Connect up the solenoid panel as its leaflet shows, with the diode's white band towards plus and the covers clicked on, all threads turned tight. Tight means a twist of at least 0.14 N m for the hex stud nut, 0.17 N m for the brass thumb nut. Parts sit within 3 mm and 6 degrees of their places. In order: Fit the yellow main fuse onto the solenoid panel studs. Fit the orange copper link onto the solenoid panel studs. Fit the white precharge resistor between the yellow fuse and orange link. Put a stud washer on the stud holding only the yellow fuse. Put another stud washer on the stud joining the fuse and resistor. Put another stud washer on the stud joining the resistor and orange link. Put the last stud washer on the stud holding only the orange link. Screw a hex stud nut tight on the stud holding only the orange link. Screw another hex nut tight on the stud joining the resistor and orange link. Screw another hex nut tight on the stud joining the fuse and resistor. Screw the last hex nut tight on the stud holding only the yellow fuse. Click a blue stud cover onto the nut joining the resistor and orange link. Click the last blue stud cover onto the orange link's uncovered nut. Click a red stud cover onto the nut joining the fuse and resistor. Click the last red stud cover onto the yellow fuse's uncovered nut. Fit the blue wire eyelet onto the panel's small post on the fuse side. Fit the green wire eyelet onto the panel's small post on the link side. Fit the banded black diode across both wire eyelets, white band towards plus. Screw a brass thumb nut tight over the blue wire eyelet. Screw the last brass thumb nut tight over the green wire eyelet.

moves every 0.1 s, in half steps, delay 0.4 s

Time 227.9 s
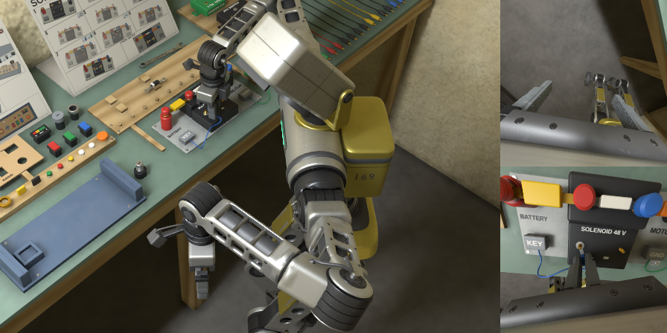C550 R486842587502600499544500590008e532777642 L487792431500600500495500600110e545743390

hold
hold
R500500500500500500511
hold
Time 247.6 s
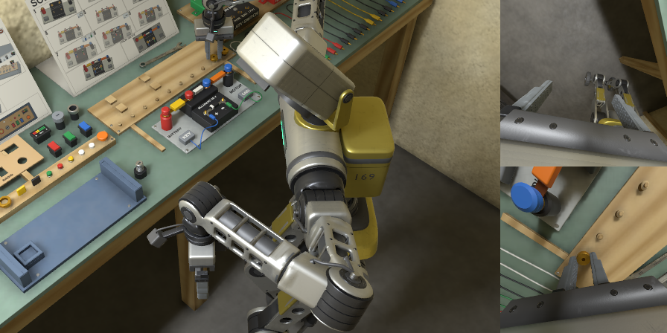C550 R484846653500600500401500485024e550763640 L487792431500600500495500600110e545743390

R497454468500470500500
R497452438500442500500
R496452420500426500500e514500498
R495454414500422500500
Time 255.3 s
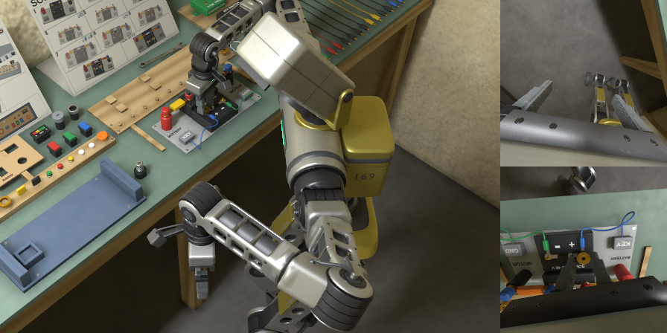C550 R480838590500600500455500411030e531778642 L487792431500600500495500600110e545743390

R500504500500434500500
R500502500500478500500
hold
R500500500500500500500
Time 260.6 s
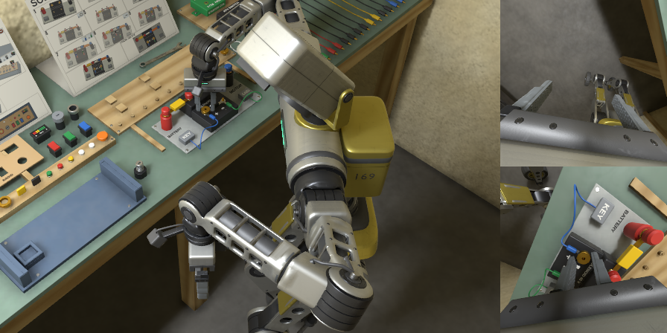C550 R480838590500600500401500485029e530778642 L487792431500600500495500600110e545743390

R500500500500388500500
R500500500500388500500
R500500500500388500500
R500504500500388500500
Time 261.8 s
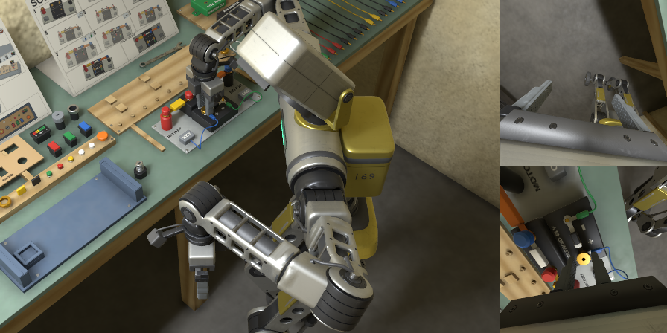C550 R480839590500600500563500422029e530778642 L487792431500600500495500600110e545743390

R500500500500602500500
R500500500500614500500
R500500500500618500500
R500500500500618500500
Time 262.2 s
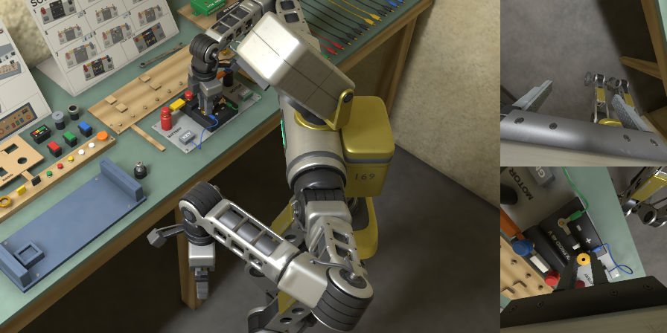C550 R480839590500600500544500410024e530778642 L487792431500600500495500600110e545743390

R500500500500618500500
R500500500500618498500
R500500500500618498500
R500500500500618500500
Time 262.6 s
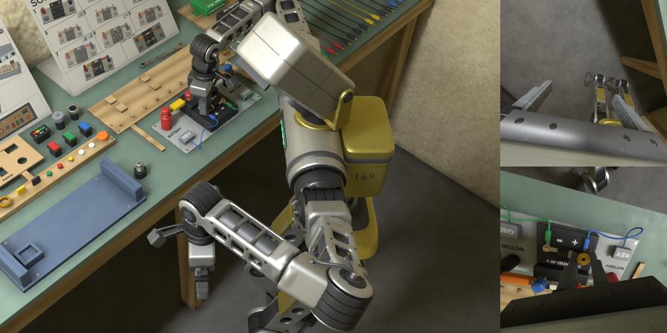C550 R480839590500600500461500408024e531778642 L487792431500600500495500600110e545743390

R500500500500618500500
R500500500500618500500
R500500500500616500500
R500500500500616500500
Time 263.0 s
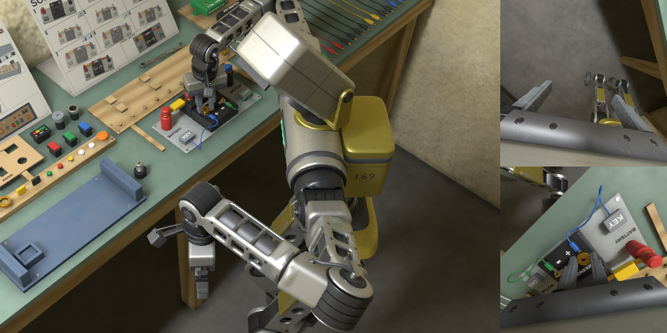C550 R480839590500600500404500473024e530778642 L487792431500600500495500600110e545743390

R500500500500618500500
R500500500500618498500
R498500500500618500500
R498500500498618500500
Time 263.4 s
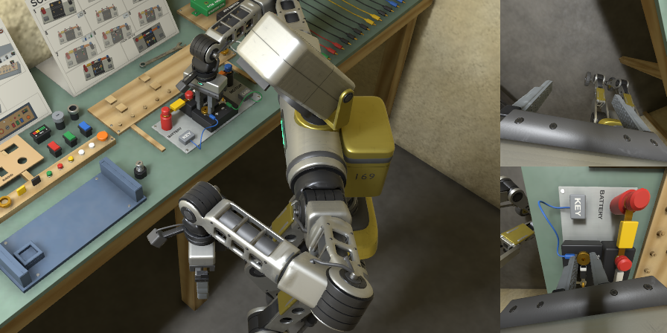C550 R480839590500600500425500566024e531778642 L487792431500600500495500600110e545743390

R498500500498618500500
R498500500500618500500
R498500500500618500500
R498500500500618500500
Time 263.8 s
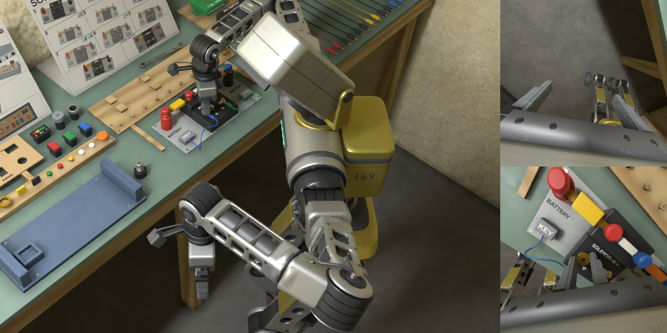C550 R480839590500600500493500600024e530779641 L487792431500600500495500600110e545743390

R500500500500618500500
R500500500500618500500
R500500500500610500500
R500500500500568500500
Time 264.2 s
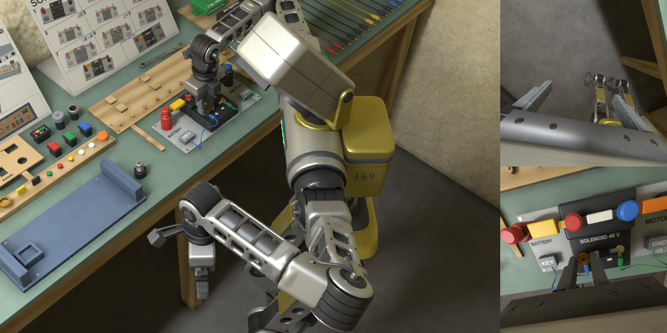C550 R480839590500600500573500568024e530779641 L487792431500600500495500600110e545743390

R500500500500524500500
hold
hold
R500498500500482500510
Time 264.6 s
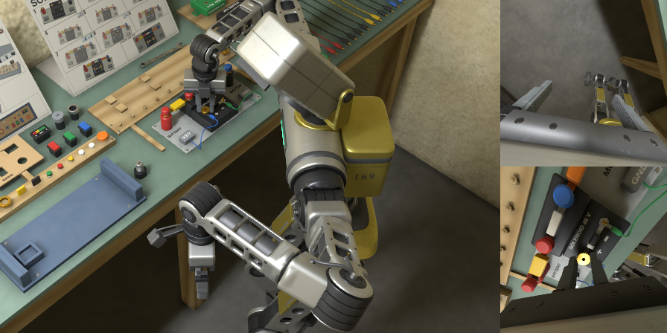C550 R480839590500600500600500493024e531779642 L487792431500600500495500600110e545743390

R500498500500460500505
R500496500500426500500
R500496500500398500500
R500496500500386500500
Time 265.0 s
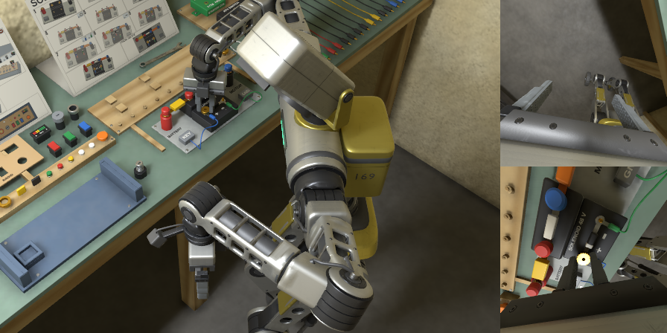C550 R480839590500600500600500490026e531779642 L487792431500600500495500600110e545743390

R500498500500382500500
R500500500500382500500
R500500500500382502500
R500500500500382502500
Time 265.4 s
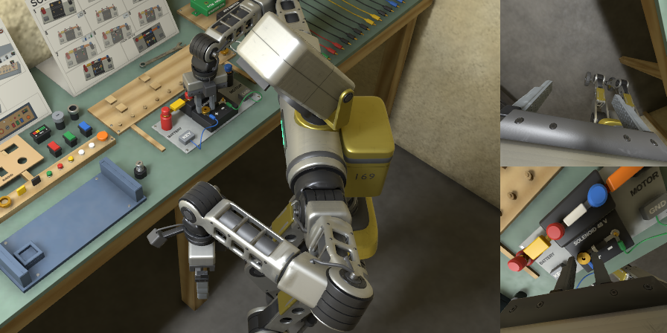C550 R480838590500600500587500549029e530779642 L487792431500600500495500600110e545743390

R500500500500382500500
R500500500500384500500
R500500500500384500500
R500500500500382500500
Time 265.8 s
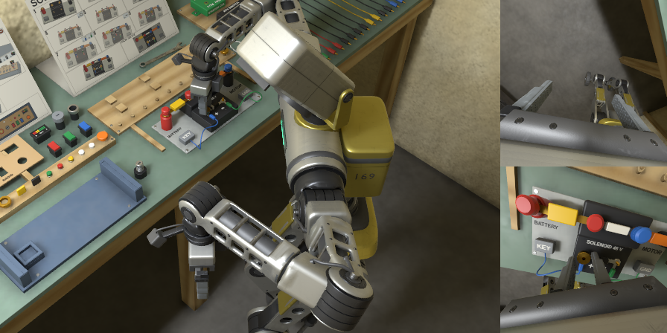C550 R480838590500600500516500599029e531779642 L487792431500600500495500600110e545743390

R500500500500382500500
R500500500500382500500
R500500500500382500500
R500500500500382500500
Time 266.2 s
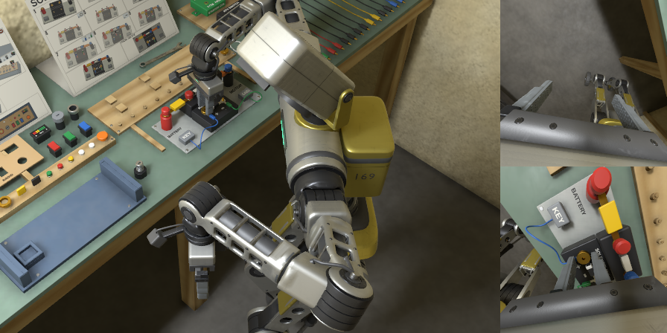C550 R480838590500600500434500575029e531779642 L487792431500600500495500600110e545743390

R500500500500382500500
R500500500500382500500
R500500500500384500500
R500500500500384500500
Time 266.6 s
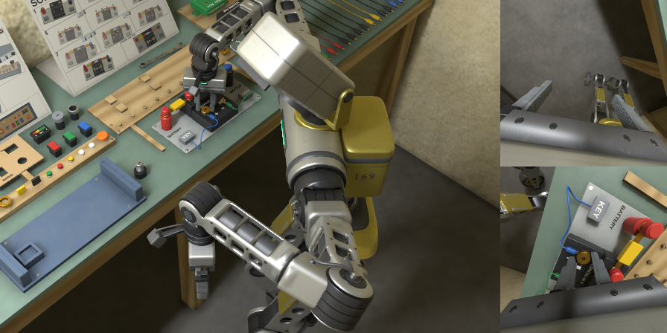C550 R480838590500600500400500495029e530779642 L487792431500600500495500600110e545743390

R500500500500382500500
R500500500500382500500
R500500500500382500500
R500504500500382500500
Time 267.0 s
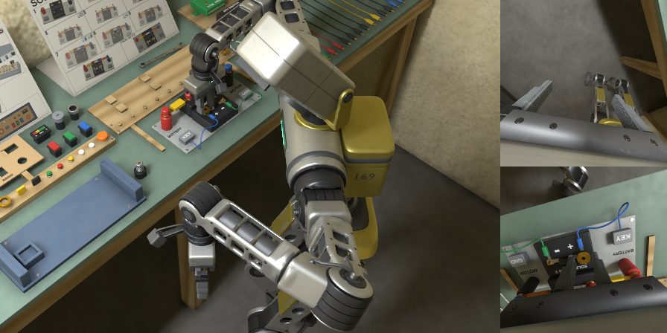C550 R480838590500600500441500420029e530779641 L487792431500600500495500600110e545743390

R500506500500392500500
R500504500500432500500
hold
R500500500500496500500
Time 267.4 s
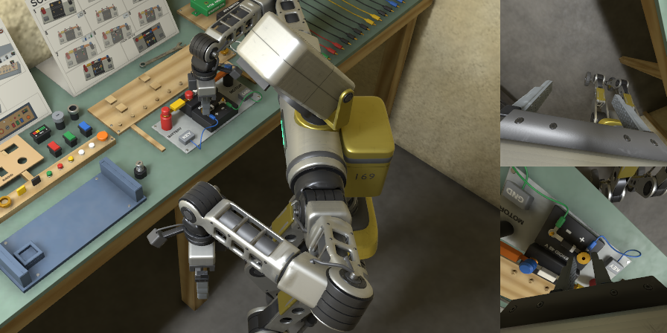C550 R480838590500600500526500403029e530779641 L487792431500600500495500600110e545743390

hold
hold
R500500500500518500471
R500500500500542500500
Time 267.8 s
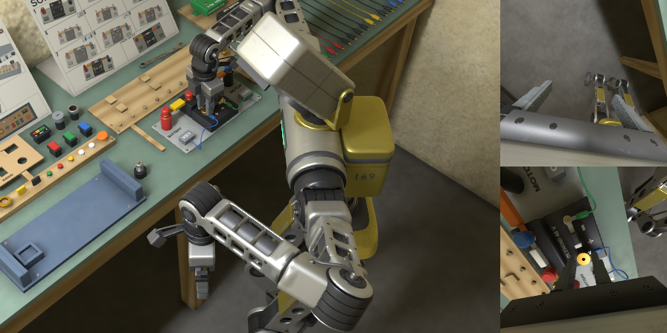C550 R480839590500600500562500422029e530779641 L487792431500600500495500600110e545743390

R500500500500574500500
R500500500500602500500
R500500500500614500500
R500500500500616500500
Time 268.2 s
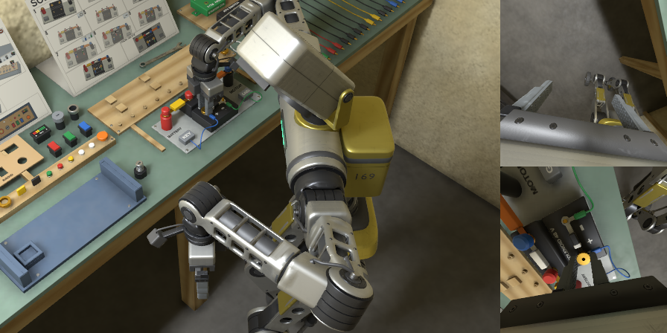C550 R480839590500600500555500416024e530779641 L487792431500600500495500600110e545743390

R500500500500618500500
R500500500500618500500
R500500500500618500500
R500500500500618500500
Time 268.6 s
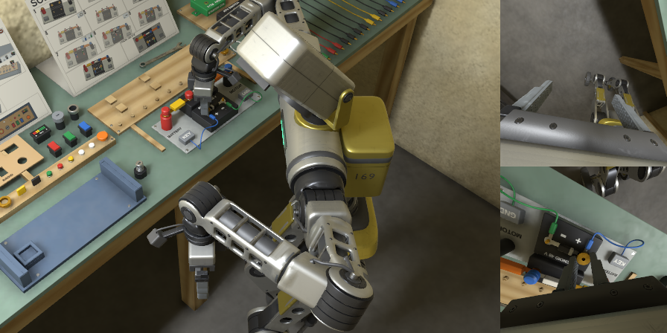C550 R480839590500600500482500402024e530779641 L487792431500600500495500600110e545743390

R500500500500618500500
R500500500500618500500
R500500500500618500500
R500500500498618500500
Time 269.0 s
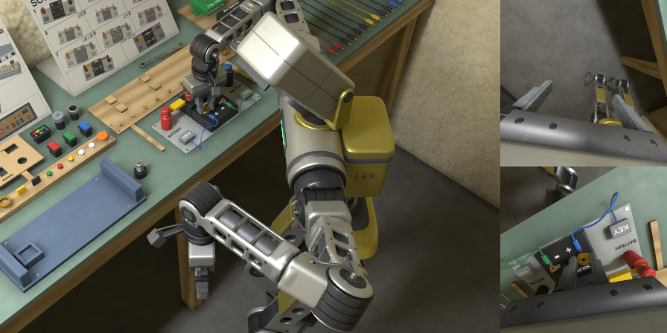C550 R480839590500600500412500452024e530779641 L487792431500600500495500600110e545743390

R500500500498616500500
R500500500500616500500
R500500500500618498500
R500500500500618498500
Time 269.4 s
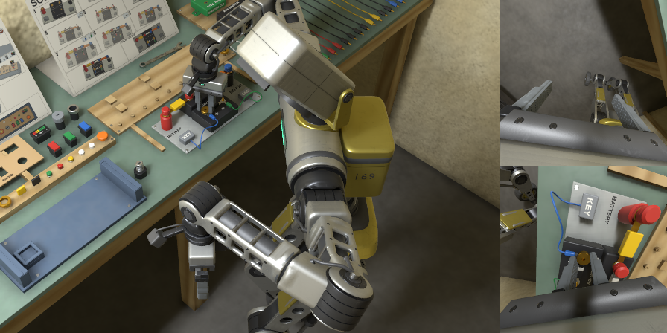C550 R480839590500600500408500538024e530779641 L487792431500600500495500600110e545743390

R498500500500618500500
R498500500500618500500
R498500500500618500500
R498500500500618500500
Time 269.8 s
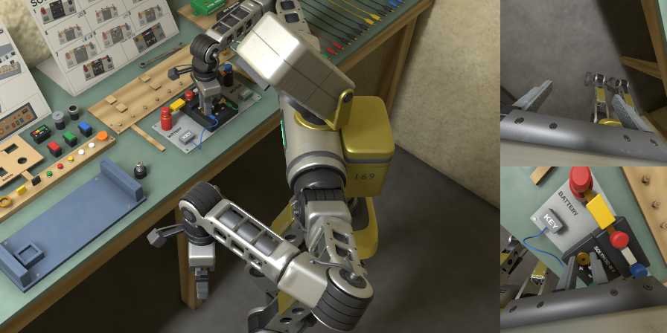C550 R480839590500600500471500596024e531779642 L487792431500600500495500600110e545743390

R500500500500618500500
R500500500500618500500
R500500500500618500500
R500500500500610500500
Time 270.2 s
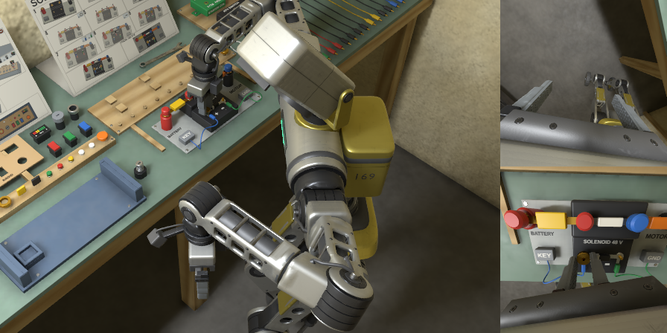C550 R480839590500600500556500583024e530779641 L487792431500600500495500600110e545743390

R500500500500568500500
R500500500500524500500
hold
hold
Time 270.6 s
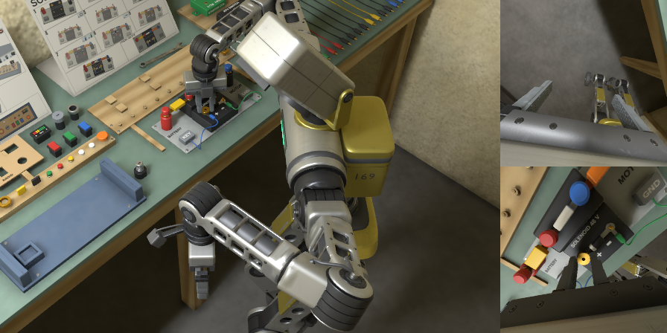C550 R480839590500600500600500509024e531779642 L487792431500600500495500600110e545743390

R500500500500482500510
R500498500500460500505
R500496500500426500500
R500496500500398500500
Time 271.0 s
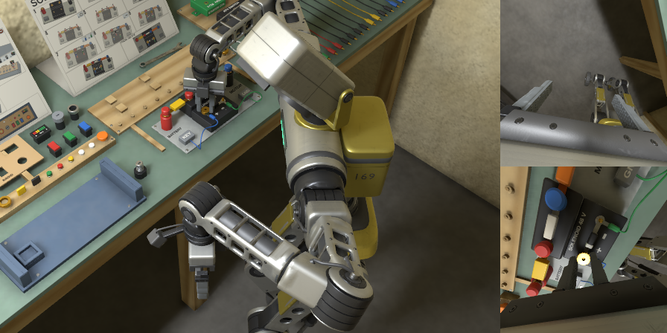C550 R480839590500600500599500489024e531779642 L487792431500600500495500600110e545743390

R500498500500386500500
R500500500500382500500
R500500500500382500500
R500500500500382500500
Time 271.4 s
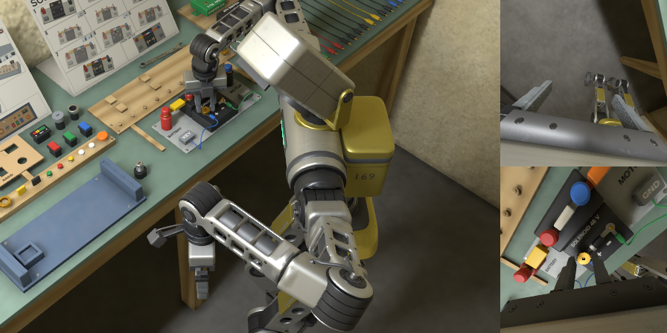C550 R480839590500600500595500530029e531779642 L487792431500600500495500600110e545743390

R500500500500382502500
R500500500500382502500
R500500500500384500500
R500500500500384500500
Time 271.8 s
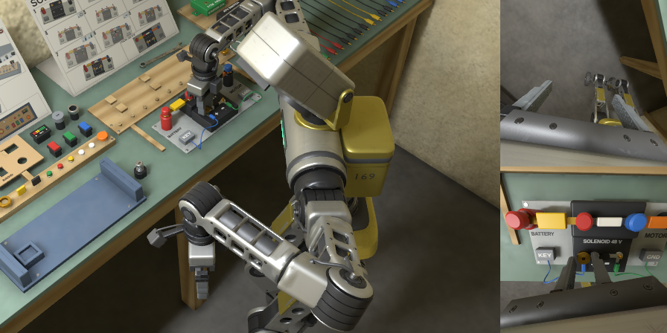C550 R480838590500600500537500593029e530779641 L487792431500600500495500600110e545743390

R498500500500382500500
R500500500500382500500
R500500500500382500500
R500500500500382500500
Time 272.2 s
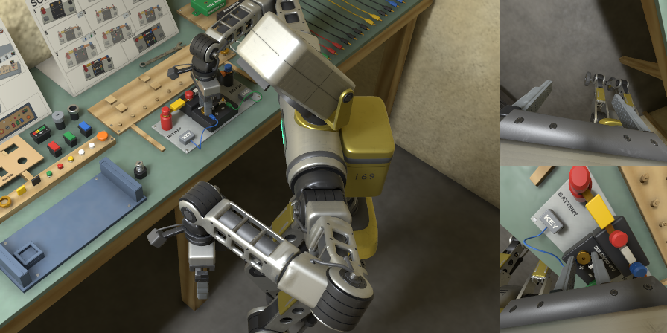C550 R480838590500600500452500588029e531779642 L487792431500600500495500600110e545743390

R500500500500382500500
R500500500500382500500
R500500500500382500500
R500500500500384500500
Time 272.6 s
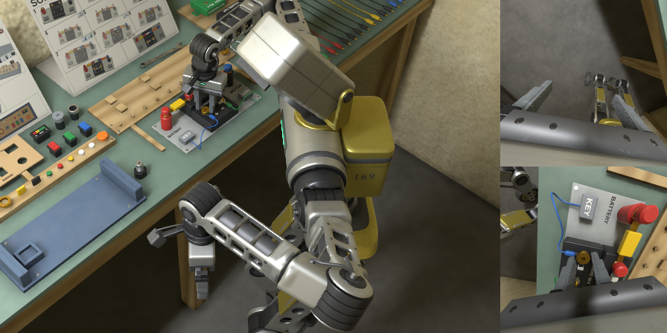C550 R480838590500600500401500517029e530779642 L487792431500600500495500600110e545743390

R500500500500384500500
R500500500500382500500
R500500500500382500500
R500500500500382500500
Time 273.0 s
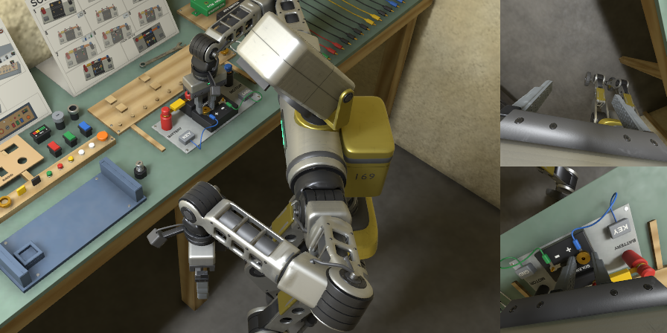C550 R480838590500600500425500434029e530779641 L487792431500600500495500600110e545743390

R500502500500382500500
R500504500500392500500
R500504500500432500500
hold
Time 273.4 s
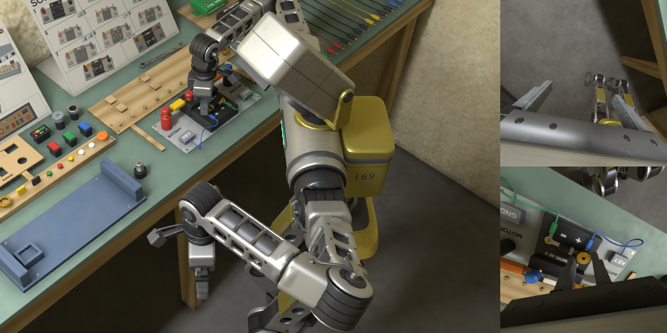C550 R480838590500600500504500400029e530779641 L487792431500600500495500600110e545743390

R500500500500496500500
hold
hold
R500500500500504500471
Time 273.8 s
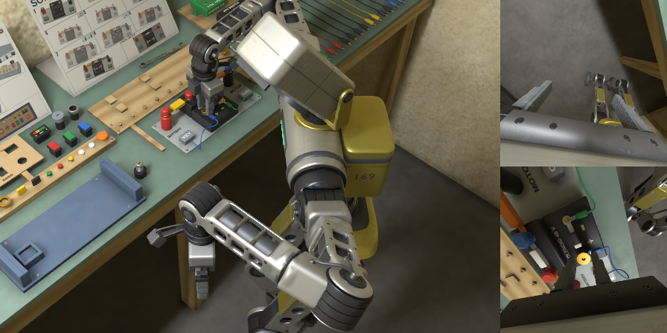C550 R480839590500600500562500422029e530780641 L487792431500600500495500600110e545743390

R500500500500514500500
R500500500500550500500
R500500500500588500500
R500500500500606500500
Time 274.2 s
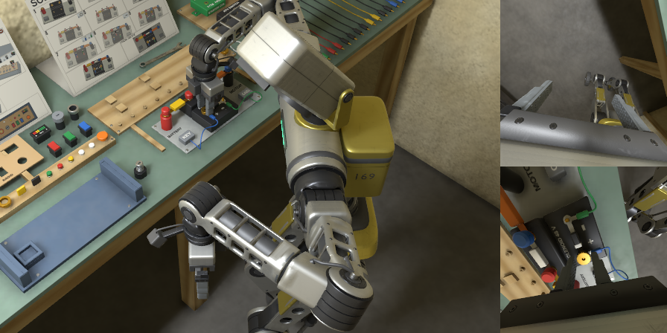C550 R480839590500600500562500422027e530780641 L487792431500600500495500600110e545743390

R498500500500610500500
R498500500500610500500
R498500500500610500500
R498500500500610500500
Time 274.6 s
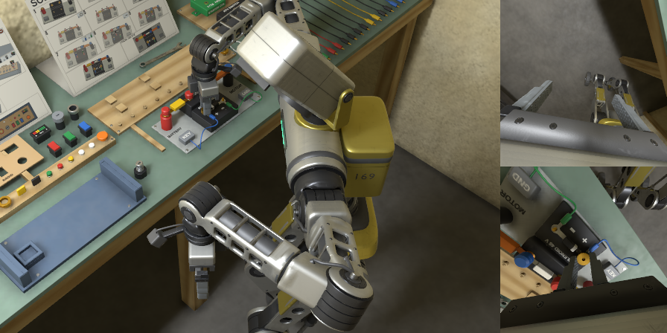C550 R480839590500600500521500402022e530779641 L487792431500600500495500600110e545743390

R498500500500610500500
R500500500500608500500
R500500500500608500500
R500500500500610500500
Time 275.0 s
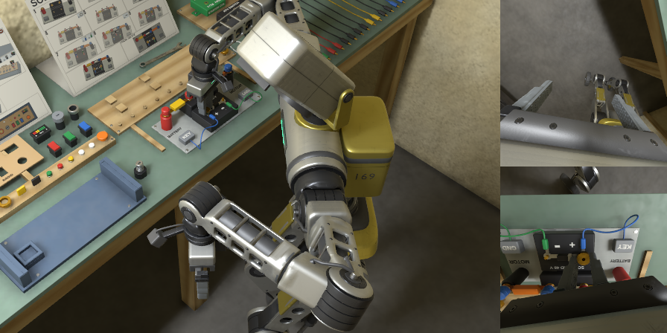C550 R480839590500600500441500419022e530779641 L487792431500600500495500600110e545743390

R500500500500610500500
R500500500500610500500
R500502500500610500500
R500500500500608500500
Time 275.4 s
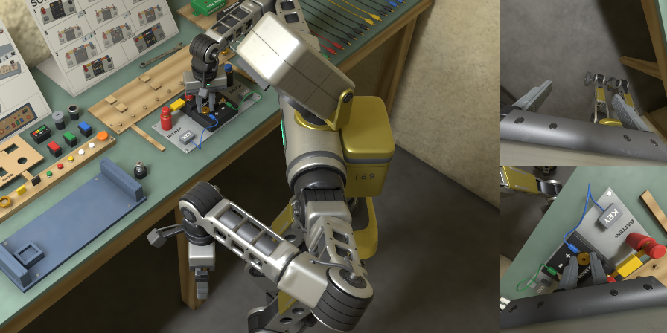C550 R480839590500600500401500488022e531779641 L487792431500600500495500600110e545743390

R500500500500608500500
R500500500500610498500
R500500500500610498500
R500502500500610500500
